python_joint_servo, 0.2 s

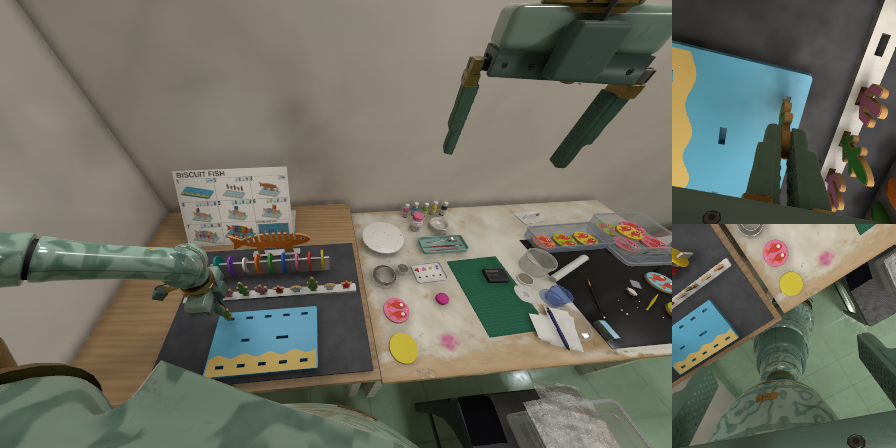R joints 132 26 -100 92 -95 120 -156, 398 -105 594, 0 0 -100, 0 -100 0, 110. L joints 67 78 -111 113 79 -60 -8, 281 403 112, 0 0 -100, 94 34 -1, 7. Torso joints 481. Base. Camera 105 21 720, 67 18 -71, 26 -96 0
right.servo_j([2.313, 0.457, -1.740, 1.612, -1.653, 2.103, -2.718])
right.gripper.move(0.110)
left.servo_j([1.165, 1.357, -1.944, 1.965, 1.377, -1.041, -0.147])
left.gripper.move(0.007)
torso.move(0.481)
base.move(0.000, 0.000, 0.000)

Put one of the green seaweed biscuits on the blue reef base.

left.servo_j([1.166, 1.353, -1.943, 1.959, 1.382, -1.041, -0.151])
